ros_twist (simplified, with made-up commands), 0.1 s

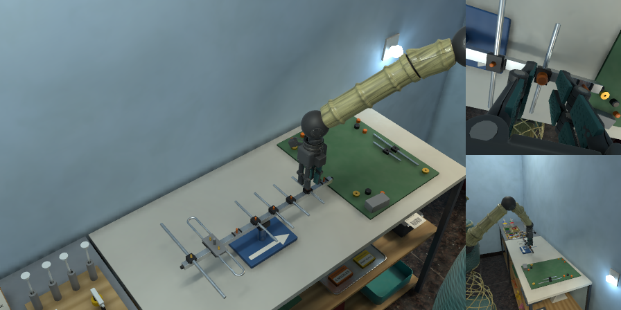R 727 -156 973, 0 0 -100, -20 -98 1, 30. Base. Camera 51 966 2231, 50 -55 -67, -74 -67 0

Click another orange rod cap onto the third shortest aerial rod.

twist: {linear: {x: 0.098, y: -0.108, z: 0.082}, angular: {x: 0.00, y: -0.01, z: -0.32}}
gripper: {position: 0.036}
cmd_vel: {linear: {x: 0.000, y: 0.000}, angular: {z: 0.00}}
